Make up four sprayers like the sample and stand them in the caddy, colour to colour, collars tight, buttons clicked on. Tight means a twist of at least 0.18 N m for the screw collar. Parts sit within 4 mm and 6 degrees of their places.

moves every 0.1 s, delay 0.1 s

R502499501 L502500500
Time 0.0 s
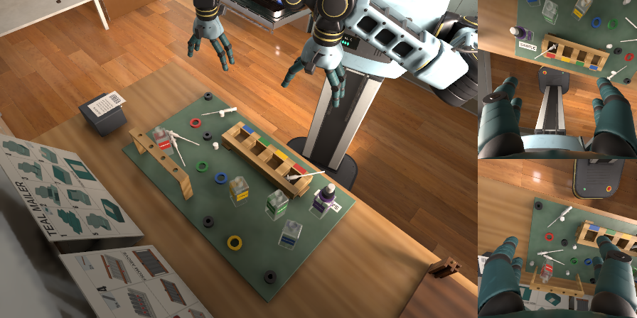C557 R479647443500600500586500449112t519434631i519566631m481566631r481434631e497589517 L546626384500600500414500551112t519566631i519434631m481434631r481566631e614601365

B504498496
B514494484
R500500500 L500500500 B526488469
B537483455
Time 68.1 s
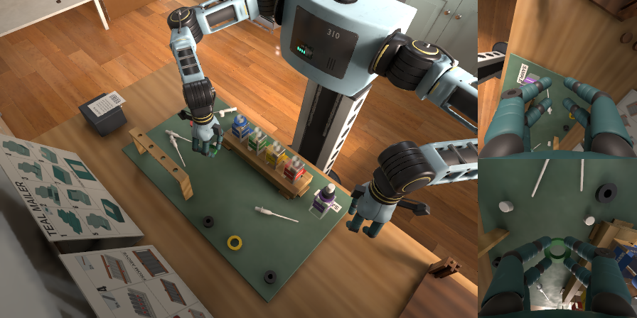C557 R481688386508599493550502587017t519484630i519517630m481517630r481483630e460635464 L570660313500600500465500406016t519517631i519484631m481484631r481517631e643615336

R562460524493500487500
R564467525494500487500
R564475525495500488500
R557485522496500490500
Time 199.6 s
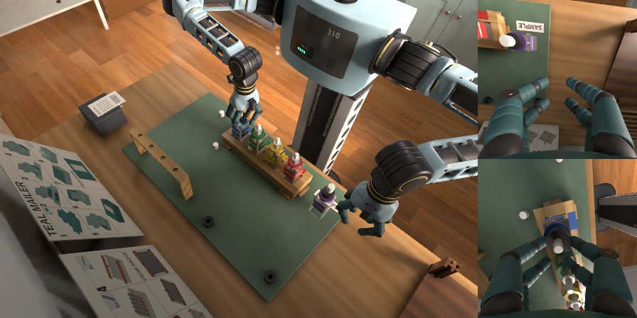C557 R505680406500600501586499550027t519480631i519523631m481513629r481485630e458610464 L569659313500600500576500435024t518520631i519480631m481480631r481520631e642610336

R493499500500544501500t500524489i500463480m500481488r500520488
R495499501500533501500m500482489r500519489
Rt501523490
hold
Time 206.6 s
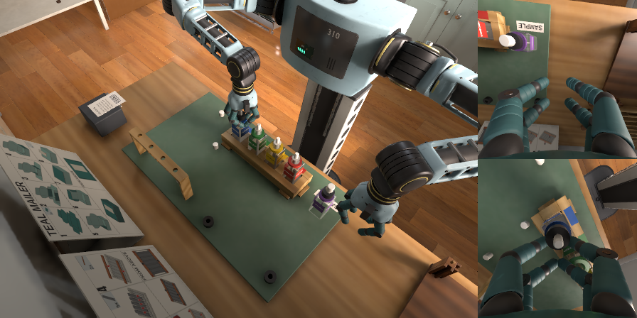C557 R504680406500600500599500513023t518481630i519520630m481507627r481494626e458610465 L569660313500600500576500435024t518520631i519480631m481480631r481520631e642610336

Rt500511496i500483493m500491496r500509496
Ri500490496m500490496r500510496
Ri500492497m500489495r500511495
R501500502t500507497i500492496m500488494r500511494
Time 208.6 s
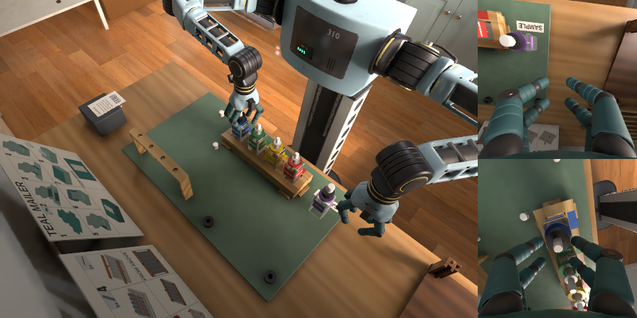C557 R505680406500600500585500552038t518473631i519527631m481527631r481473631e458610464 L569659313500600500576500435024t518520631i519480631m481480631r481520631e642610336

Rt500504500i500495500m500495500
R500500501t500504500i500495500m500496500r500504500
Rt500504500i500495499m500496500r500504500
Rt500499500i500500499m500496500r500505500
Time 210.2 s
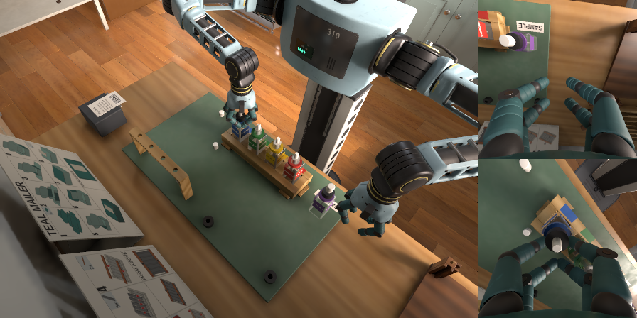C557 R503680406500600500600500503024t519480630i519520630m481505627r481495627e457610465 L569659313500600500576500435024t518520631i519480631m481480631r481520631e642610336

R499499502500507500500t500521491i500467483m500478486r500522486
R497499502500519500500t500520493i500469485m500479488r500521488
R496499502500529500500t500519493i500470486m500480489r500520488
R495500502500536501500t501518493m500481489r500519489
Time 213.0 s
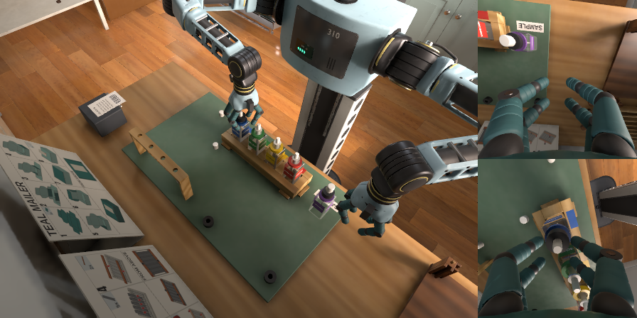C557 R505680406500600500587500549039t519472631i519527631m481527631r481473631e458610464 L569659313500600500576500435024t518520631i519480631m481480631r481520631e642610336

hold
Rt500505500i500495500m500495500
Rt500505500i500495500m500495500r500505500
Rt500505500i500498500m500495500r500505500
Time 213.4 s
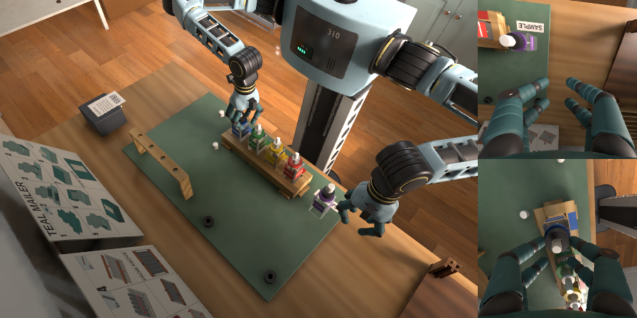C557 R505680406500600500584500554030t519477631i519523631m481523631r481477631e458610464 L569659313500600500576500435024t518520631i519480631m481480631r481520631e642610336

Rt500507498i500488496m500489497r500511497
Rt500515494i500474489m500478491r500522491
Rt500519491i500467484m500474486r500526486
R499500501500506500500t500521490i500465482m500477486r500523486
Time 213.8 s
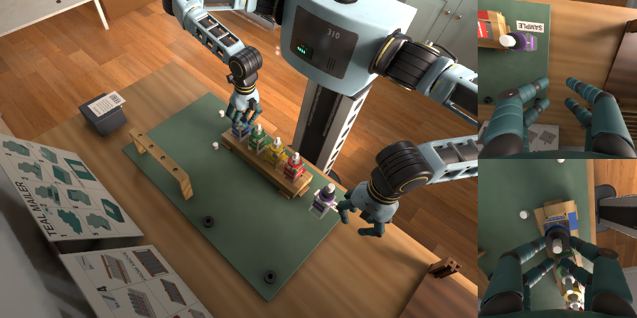C557 R505680406500600500584500554025t519480630i519521631m481506626r481494626e458610464 L569659313500600500576500435024t518520631i519480631m481480631r481520631e642610336

R497500500500520500500t500521490m500484490r500516490
R495500499500534500500i500465482
R493500499500544500500i500465481
R493500499499542500500
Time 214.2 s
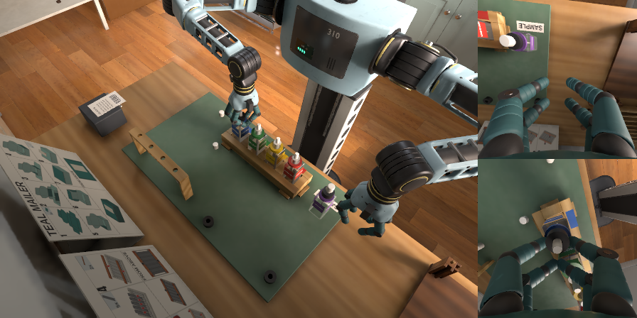C557 R504680406500600500596500528000t518491626i519506626m481505625r481495625e458610465 L569659313500600500576500435024t518520631i519480631m481480631r481520631e642610336

R495500502500529500500t501513495i500478488m500480489r500520489
Ri500481490
R499499504500506500500
R499500504t500491505i500509505m500508504r500492504e501496499
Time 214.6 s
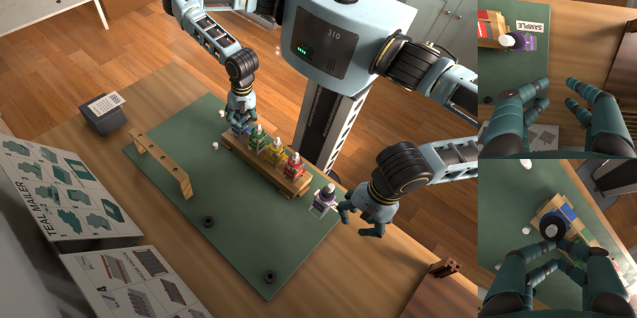C557 R503680405500600500600500503000t518494626i519504626m481505626r481495626e457611465 L569660313500600500576500435024t518520631i519480631m481480631r481520631e642610336

Rt500500502i500496500m500495499r500505499
Rt500493504i500506504m500506504r500494504
Rt501501500i500494498m500493498r500507498
Rt501505498i500488494m500488494r500512494
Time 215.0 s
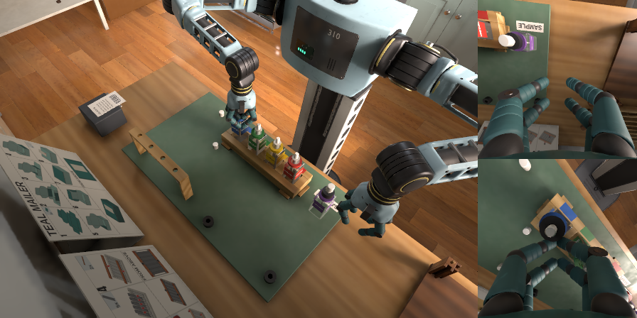C557 R503680405500600500600500502000t518492628i519507629m481508629r481492629e458609465 L569660313500600500576500435024t518520631i519480631m481480631r481520631e642610336

Rt501501499i500493496m500492496r500507496
Rt501490502i500508501m500507501r500492501
R500501504t500481504i500520503m500519503r500481503
Rt500480504i500521503m500521503r500480503
Rt501480503
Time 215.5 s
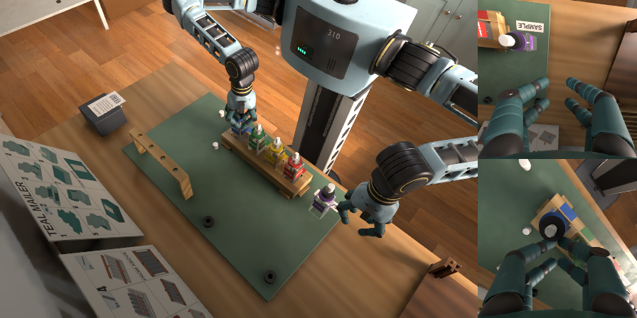C557 R503680405500600500600500502016t518483630i519516630m481515630r481484630e458609465 L569660313500600500576500435024t518520631i519480631m481480631r481520631e642610336

Rt501488501r500492501
Rt500497500
R501500500500499500500t500502500
R503500501500488500500t500504500
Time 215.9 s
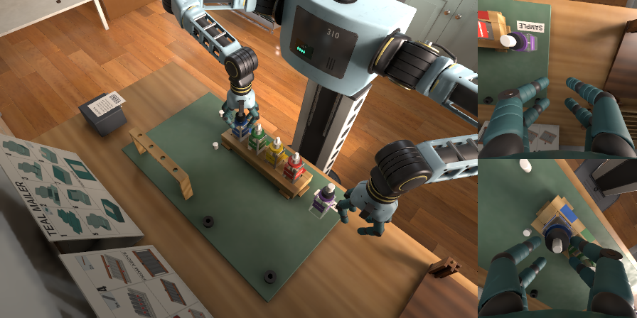C557 R503680406500600500600500503042t519469631i519527631m481527631r481473631e458610465 L569659313500600500576500435024t518520631i519480631m481480631r481520631e642610336

R505500502500473500500
R506500503499460500500
R507499504499455500500
R505499504500464500500
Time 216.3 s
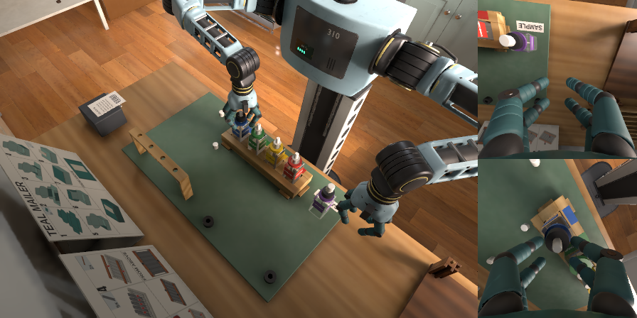C557 R504680406500600500595500531038t519472631i519527631m481527631r481473631e458610465 L569659313500600500576500435024t518520631i519480631m481480631r481520631e642610336

R503499503500478500500t500504500i500497500m500497500r500504500
R502500502t500505500i500496500m500495500r500505500
Rt500505500i500496500r500505500
Rt500506500i500496500m500495500r500505500
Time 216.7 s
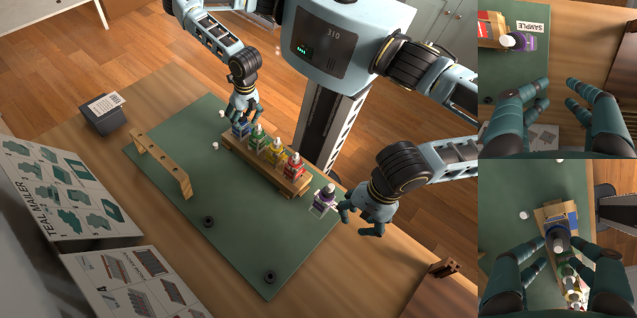C557 R505680406500600500584500554032t519476631i519524631m481524631r481476631e458610464 L569659313500600500576500435024t518520631i519480631m481480631r481520631e642610336

Ri500496500m500495500r500504500
Rt500507498i500490498m500491498r500510497
Rt500514494i500476491m500479491r500522491
Rt500519491i500469486m500473487r500527486
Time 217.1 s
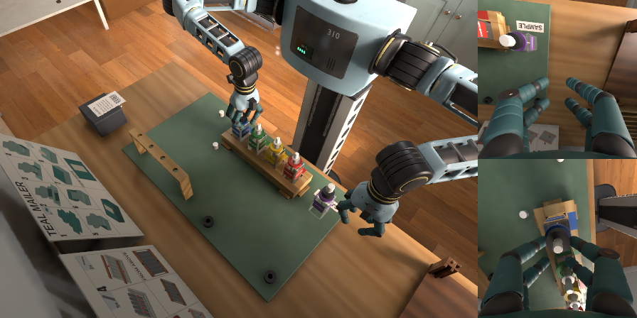C557 R506680407500600500584500554027t519480631i519523631m481517630r481484630e458610464 L569659313500600500576500435024t518520631i519480631m481480631r481520631e642610336

R500500501500501500500m500479489r500521489
R498499500500512500500t500521491i500466483m500484491r500516491
R496499499500527500500i500465482m500484490r500516490
R494499499500540500500t500521491
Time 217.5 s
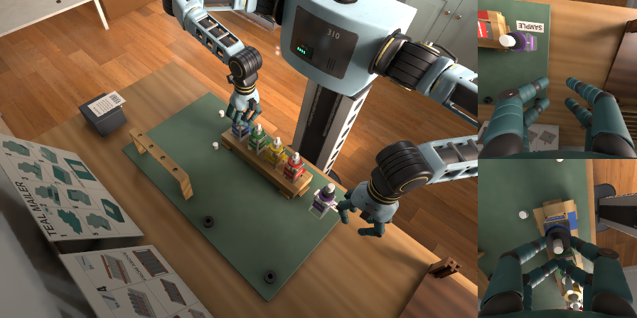C557 R505680406500600500587499549025t519481630i519522631m481506626r481495625e458610464 L569659313500600500576500435024t518520631i519480631m481480631r481520631e642610336

R493499499500546501500e499497503
R494500501500537501500t500517492i500474485m500479488r500520488
R495500503t500513495i500481490r500521488
hold
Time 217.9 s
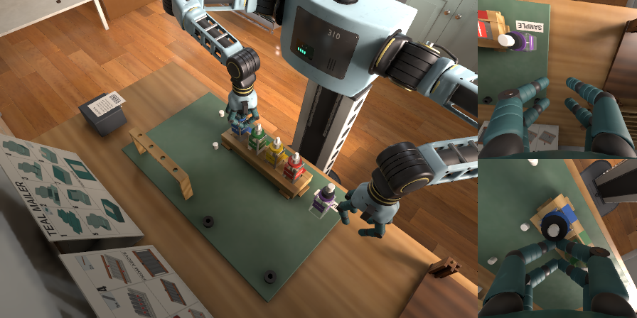C557 R504680405500600500600500508000t518494626i519504624m481506626r481495625e458610465 L569660312500600500576500435024t518520631i519480631m481480631r481520631e642610336

Rt500492504i500508505m500506504r500493504
Rt500500501i500495500m500494499r500506499
Rt501494503i500506504m500505503r500495503
Rt501501500i500496498m500495498r500505498
